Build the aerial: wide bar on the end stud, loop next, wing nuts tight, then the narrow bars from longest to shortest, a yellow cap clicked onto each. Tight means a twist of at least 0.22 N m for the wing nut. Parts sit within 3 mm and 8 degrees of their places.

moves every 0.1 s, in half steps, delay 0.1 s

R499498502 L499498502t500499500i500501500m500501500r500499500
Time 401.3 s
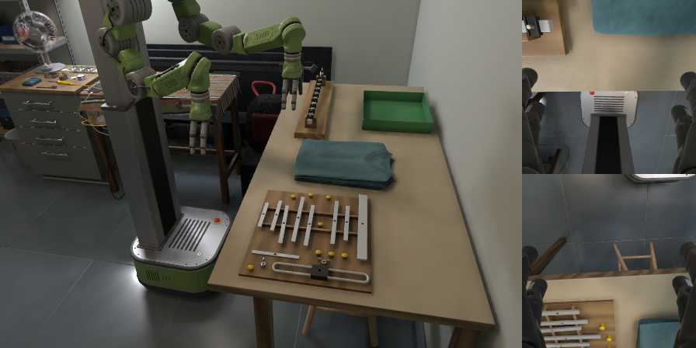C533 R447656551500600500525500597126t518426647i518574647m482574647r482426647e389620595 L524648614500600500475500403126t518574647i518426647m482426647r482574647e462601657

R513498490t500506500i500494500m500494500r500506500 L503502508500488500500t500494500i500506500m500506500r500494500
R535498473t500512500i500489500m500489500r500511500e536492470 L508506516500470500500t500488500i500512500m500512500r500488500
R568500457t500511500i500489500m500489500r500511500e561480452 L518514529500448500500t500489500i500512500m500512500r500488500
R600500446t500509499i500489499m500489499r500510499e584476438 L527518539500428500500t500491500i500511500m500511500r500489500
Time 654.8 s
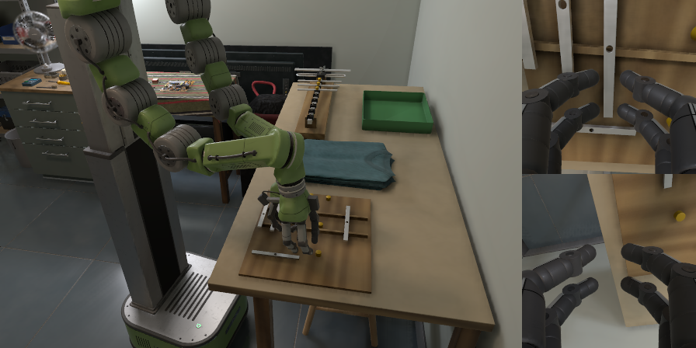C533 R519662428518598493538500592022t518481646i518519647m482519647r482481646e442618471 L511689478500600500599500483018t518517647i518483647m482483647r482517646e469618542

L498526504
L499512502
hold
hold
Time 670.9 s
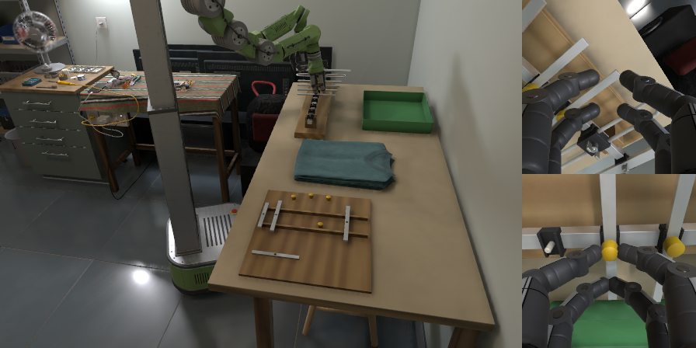C533 R561673698518598496521500598011t518487645i518515646m482505647r482494647e493611647 L541663746500600500438500579018t518517647i518483647m482484646r482516647e472621718

Rt500498500i500501500m500501500r500499500
Rt500498500i500501499m500502499r500498499
Rt500497500i500502499m500502499r500498499
Rt500495501i500505500m500509500r500490500
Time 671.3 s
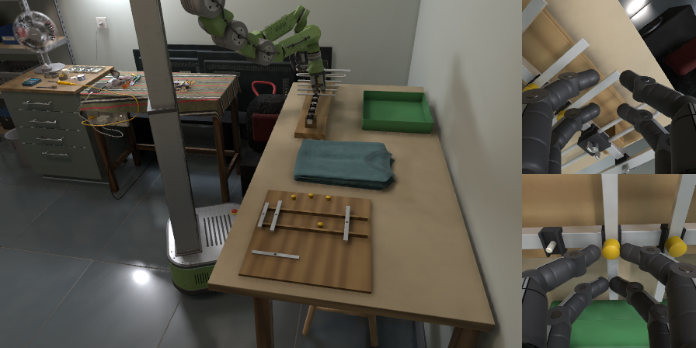C533 R561673697518598496521500598017t518485645i518518646m482508647r482492647e493611646 L541663746500600500438500579018t518517647i518483647m482484646r482516647e472621718

Ri500506500m500512500r500489500
Rt500498501i500503500m500510500
Ri500499500r500495500
Ri500497500
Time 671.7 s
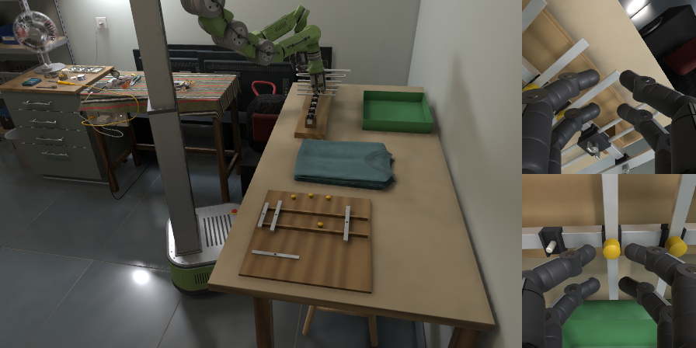C533 R561673697518598496521500598025t518481646i518522646m482518647r482482646e493611647 L541663746500600500438500579018t518517647i518483647m482484646r482516647e472621718

R499494497
R499484497
R497474497
R496474490
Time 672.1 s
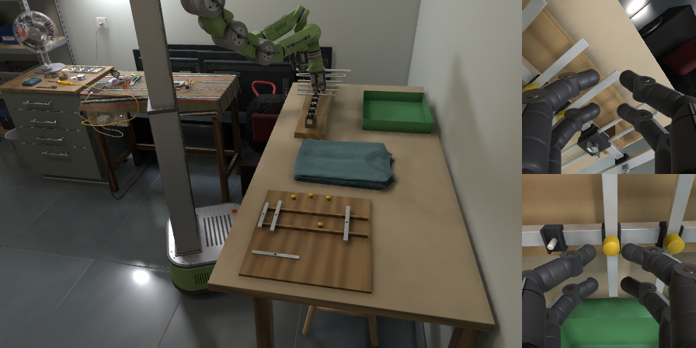C533 R561671697518598496521500598023t518481647i518520646m482519647r482481646e493611647 L541663746500600500438500579018t518517647i518483647m482484646r482516647e472621718

R496486472
R496496468
R496504479t500499500
R499508493
